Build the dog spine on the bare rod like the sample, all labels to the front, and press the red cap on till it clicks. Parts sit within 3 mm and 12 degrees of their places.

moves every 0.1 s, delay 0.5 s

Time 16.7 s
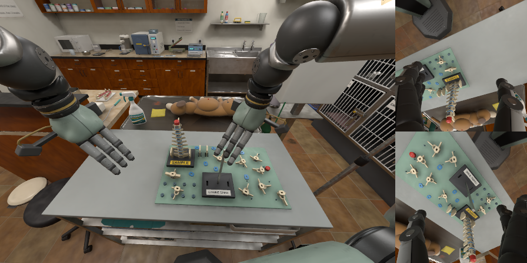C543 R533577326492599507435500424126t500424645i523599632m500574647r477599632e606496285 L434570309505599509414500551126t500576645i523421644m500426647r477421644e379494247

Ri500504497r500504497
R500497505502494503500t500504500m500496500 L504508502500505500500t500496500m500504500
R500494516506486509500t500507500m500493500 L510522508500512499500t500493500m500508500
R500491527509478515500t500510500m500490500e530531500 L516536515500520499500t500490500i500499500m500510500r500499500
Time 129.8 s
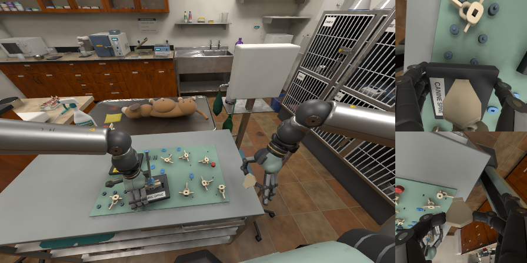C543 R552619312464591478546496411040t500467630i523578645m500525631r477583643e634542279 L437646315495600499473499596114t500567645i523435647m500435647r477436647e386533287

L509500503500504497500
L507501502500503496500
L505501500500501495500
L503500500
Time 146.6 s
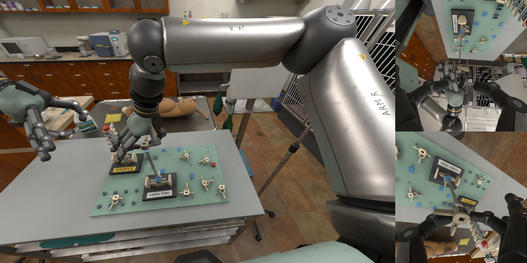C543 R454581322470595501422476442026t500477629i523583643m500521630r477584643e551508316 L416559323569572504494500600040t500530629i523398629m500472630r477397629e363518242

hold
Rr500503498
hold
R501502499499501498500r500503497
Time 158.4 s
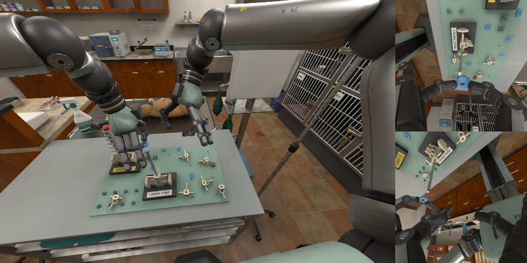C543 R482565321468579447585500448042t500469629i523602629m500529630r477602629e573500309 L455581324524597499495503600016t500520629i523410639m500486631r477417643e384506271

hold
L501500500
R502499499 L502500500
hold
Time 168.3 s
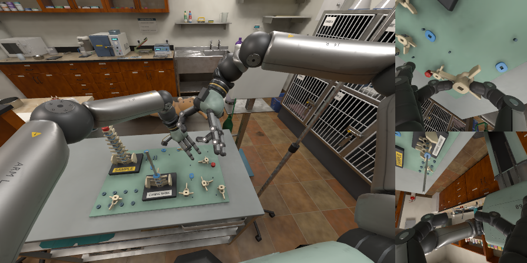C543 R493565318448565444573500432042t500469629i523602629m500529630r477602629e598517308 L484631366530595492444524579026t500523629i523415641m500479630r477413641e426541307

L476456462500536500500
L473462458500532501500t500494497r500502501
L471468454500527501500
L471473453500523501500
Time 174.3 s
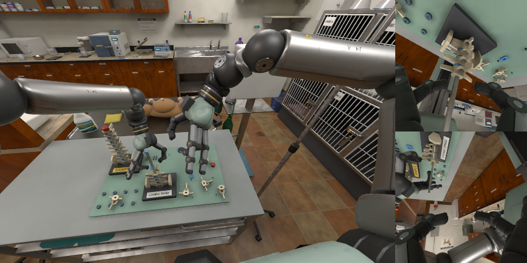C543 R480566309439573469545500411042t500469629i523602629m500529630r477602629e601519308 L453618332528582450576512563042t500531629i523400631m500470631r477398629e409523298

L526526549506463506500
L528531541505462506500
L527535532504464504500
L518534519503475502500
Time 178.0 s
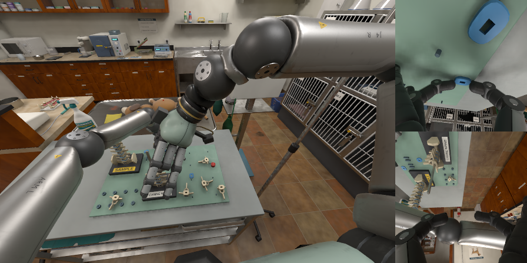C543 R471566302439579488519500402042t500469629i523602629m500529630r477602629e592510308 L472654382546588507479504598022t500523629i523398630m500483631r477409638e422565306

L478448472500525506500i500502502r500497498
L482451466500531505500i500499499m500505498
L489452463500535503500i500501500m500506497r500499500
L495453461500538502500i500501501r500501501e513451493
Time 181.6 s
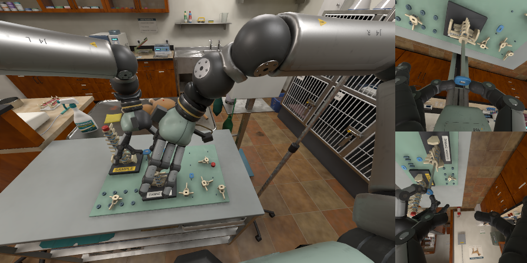C543 R471565302439579488519500402042t500469629i523602629m500529630r477602629e592510308 L455588323515590459594500534021t500522630i523409638m500483631r477410638e410499284

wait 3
L500512499499500499500
L500526499496500498500
L500539499494500498500
L500545499494500498500
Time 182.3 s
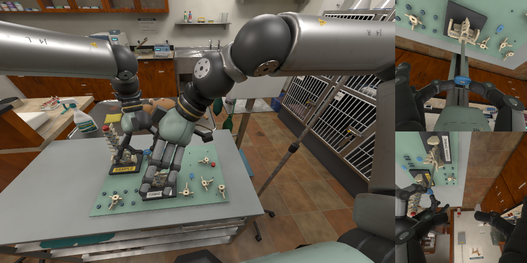C543 R471565302439579488519500402042t500469629i523602629m500529630r477602629e592510308 L455588322515590459594500534021t500522630i523409638m500483631r477410638e410499284

L500547499
L500545499
L500536498
L500527498t500498499m500504498
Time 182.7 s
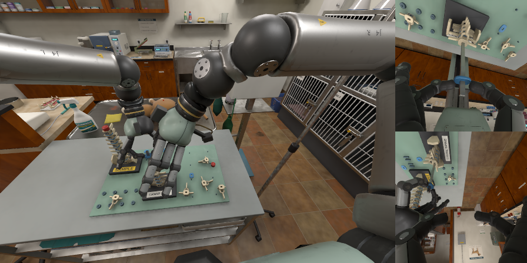C543 R471565302439579488519500402042t500469629i523602629m500529630r477602629e592510308 L455596323517588455594499534021t500522630i523409638m500483631r477410638e409503287

L500514499t500499500m500501500
Lt500501500m500499500
hold
Lt500502500m500498500
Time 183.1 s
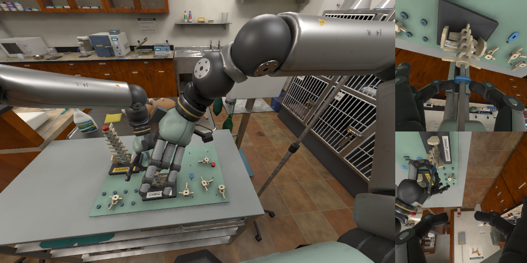C543 R471565302439579488519500402042t500469629i523602629m500529630r477602629e592510308 L455616322518586451594500534021t500522630i523409638m500483631r477410638e409516294

Lt500504500i500495497m500495500r500495497
Lt500506500i500492494m500492500r500492495
Lt500506500i500491493m500492500r500491494
Lt500504499i500493494m500494499r500493494
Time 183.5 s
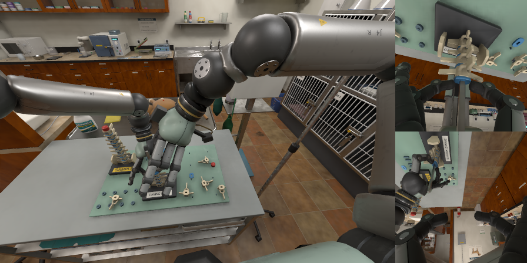C543 R471565302439579488519500402042t500469629i523602629m500529630r477602629e592510308 L455622322518586452594499534022t500522630i523409638m500482631r477410638e408520296

Lm500497499r500496496
Lr500498498
Lr500496496
Li500499499r500496496
hold
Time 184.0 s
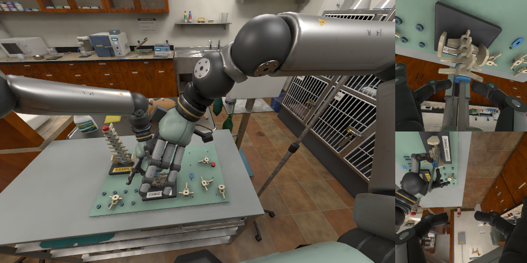C543 R471565302439579488519500402042t500469629i523602629m500529630r477602629e592510308 L455622322518586452594499534033t500527629i523403634m500476631r477402633e408520296

hold
R505510502500511497500 L497490509e508501504
R511522505500523493500 L492478518500498500500e513497504
R517532508498532491500 L485467518498492499500r500494494
R520538510497538490500e482489501 L478460511497484499500
R520541511496541489500e472487504 L470453502496475498500
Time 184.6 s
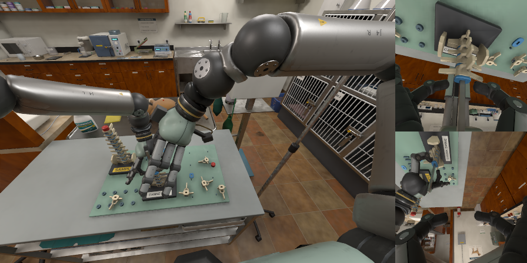C543 R471565302439579488519500402042t500469629i523602629m500529630r477602629e592510308 L455622322518586452594499534038t500529628i523398629m500473630r477402633e408520296

R518541511494542490500e466491508 L466451493496470496500r500496496
R518542511492542491500e466498510 L464451489496467496500e446491457
R520542513491542492500e467505512 L465450489495466495500e449493451
R522541514490542495500e474513515 L468449489496467495500e454497446
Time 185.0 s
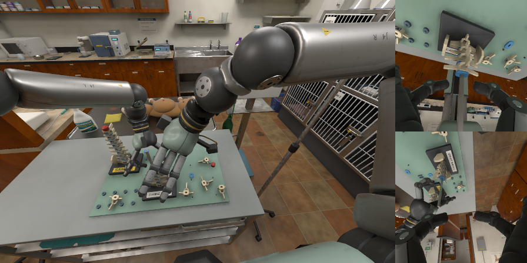C543 R475573305445583504489497401042t500469629i523602629m500529630r477602629e590507307 L451613328521585452592499539038t500529628i523398629m500473630r477402633e410518296

R522541514490542497500e481519516 L469449489497467495500e456504445
R522541513489541498500e490525516 L471452489497468494500r500496496e461512446
R522541513489540500500e500530516 L473456489498470494500e469513449
R523542514489541502500e510534514 L478463491499475496500e479509458
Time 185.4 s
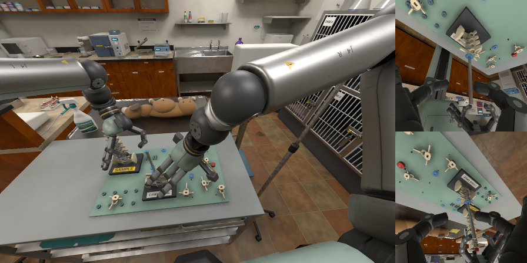C543 R484593310467592523433494426042t500469629i523602629m500529630r477602629e577504310 L438593328544581462567499574038t500529628i523398629m500473630r477401633e390513281

R523542513490540504500e517535512 L486474494499483497500e489506473
R522544513491538506500e522538509 L495487497499492498500r500496496e495504489
R520544513493535506500e523539507 L501496499500498500500
R514537508496523504500e515530504
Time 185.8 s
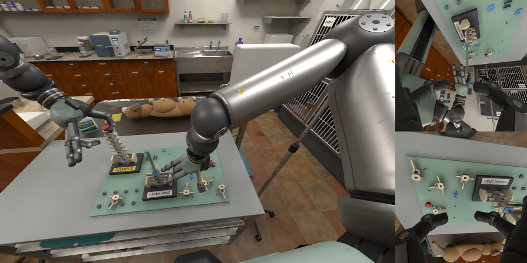C543 R493609316485596522404491473042t500469629i523602629m500529630r477602629e569511317 L426573325562576483528499596038t500529628i523398629m500473630r477402633e370515256

R507528503499511502500e506520503 L501499499
R502514499500504501500 Lr500494494
R500503498
Lr500496496
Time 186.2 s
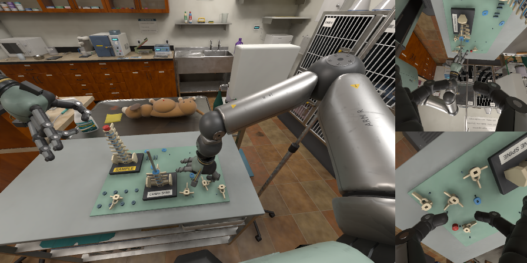C543 R504631323492599511411488543042t500469629i523602629m500529630r477602629e577527323 L417559323570571504494500600038t500529628i523398629m500473630r477402633e363518243

Lr500496496
hold
Lr500496496
R501499500 L502499500
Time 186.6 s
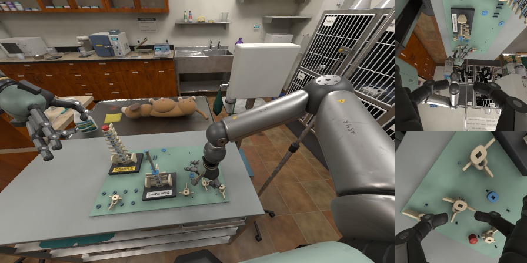C543 R507644325490599509424487563042t500469629i523602629m500529630r477602629e580537323 L417558323569572504494500600038t500529628i523398629m500473630r477402633e362518242

R502499500 L503499500
hold
Lr500496496
hold
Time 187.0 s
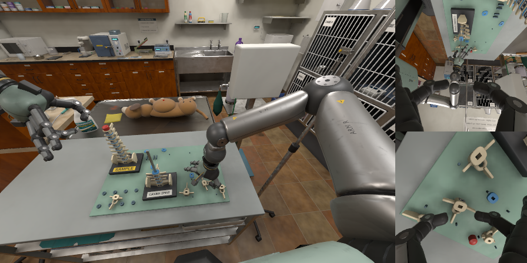C543 R507644325490599509423486563042t500469629i523602629m500529630r477602629e580537324 L417558323570572504494500600038t500529628i523398629m500473630r477402633e362518242

hold
R500509498
R500518496 Lr500494494
R501521497
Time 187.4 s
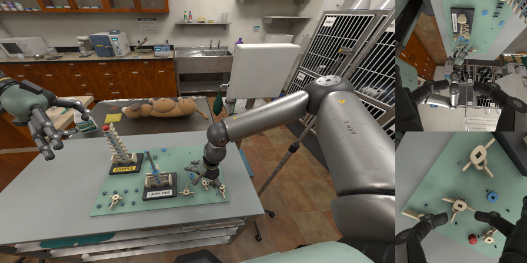C543 R507644326490599509423486563042t500469629i523602629m500529630r477602629e580537323 L417559323570572504494500600038t500529628i523398629m500473630r477402633e362518243

R502518499t500503500m500499500 L502499499r500496496
R501511499t500506500m500495500 Lr500496496
Rt500509500m500492500
Rt500511500m500489500 Lr500496496
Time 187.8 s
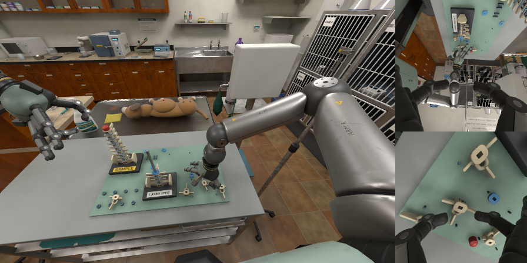C543 R507646325490599509423486563042t500469629i523602629m500529630r477602629e580538324 L417558323570572504494500600038t500529628i523398629m500473630r477402633e362518243

Rt500499500m500499500
Rt500500499i500497503m500497499r500497502
Rt500501498i500495504m500495497r500494505
Rt500504498i500494505m500492497r500494505 Lr500496496
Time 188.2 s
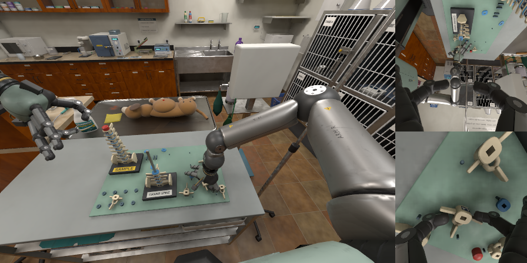C543 R507653325490599509423487563037t500472629i523602629m500527630r477602629e579543325 L417558323570572504494500600038t500529628i523398629m500473630r477402633e362518242

Rt500505498i500494505r500494505
Ri500494505r500494505
Rt500503499i500493505m500498500r500493505
Rt500502499i500493505r500494504 Lr500494494
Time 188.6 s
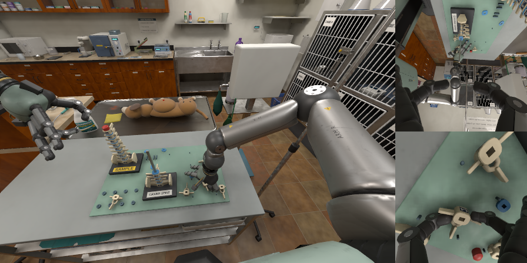C543 R507653325490599509423486563029t500476629i523602630m500522630r477601631e579543325 L417558323570572504494500600038t500529628i523398629m500473630r477402633e362518242

Rm500498500r500498501
R501497499i500496502r500499500
R501484499i500498501r500499500 L500499498r500496496
R499469497500498501500e504478496 L499499497
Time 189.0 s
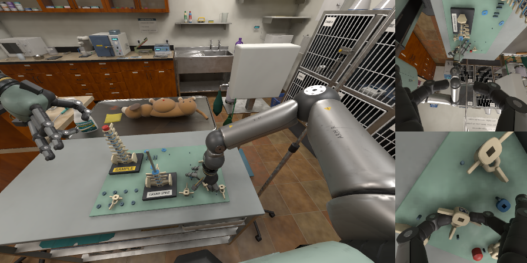C543 R507653325490599509423486563025t500477629i523595636m500520629r477594636e579543325 L417558323570572504494500600038t500529628i523398629m500473630r477402633e362518242

R491456493499490501500
R482449487498481501500
R476448484498476501500 L501499499
R475449483500474500500t500503499i500499501m500496498r500498501e483464493 Lr500496496
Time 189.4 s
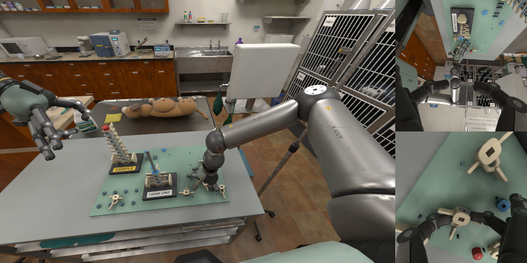C543 R507652325490599509423487563026t500477629i523588640m500521630r477590639e579543325 L417558323570572504495500600038t500529628i523398629m500473630r477401632e362518242

R474447482503472499500i500496502m500495498r500496503
R476447481506473498500t500504499i500495503m500494498r500494503
R476446483508474499500i500495503m500494497r500494503
R475448487508475500500t500505498i500495503m500493497r500494503 Lr500496496
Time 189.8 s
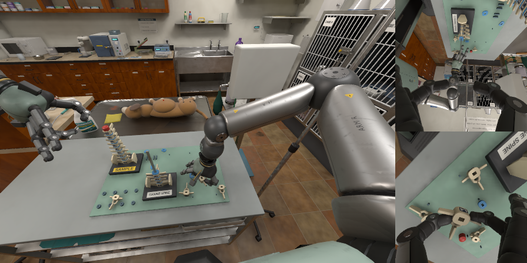C543 R501633321487599505413486547026t500477629i523588640m500521630r477588639e579532323 L417559323570572504495500600038t500529628i523398629m500473630r477402633e362518242

R471450495505475500500r500496502e482469484
R465453503502475500500t500506498m500492498r500497502e479474486
R458459512498476500500r500498501e471482489
R456466519495478499500e461488491 Lr500496496
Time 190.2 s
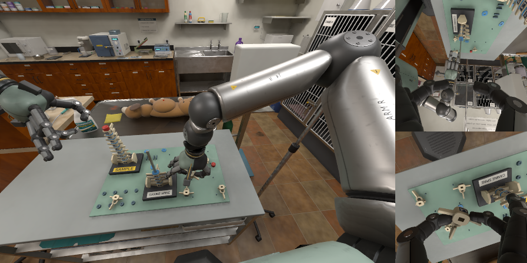C543 R490609314487599506401486507025t500477629i523584642m500520630r477584642e571515319 L417559323570572504495500600038t500529628i523398629m500473630r477402633e362518242

R457473521494480498500e453491490
R460479520494482497500e449493488
R472493514496487498500e459500492
R485504508498493499500e475505497 Lr500496496
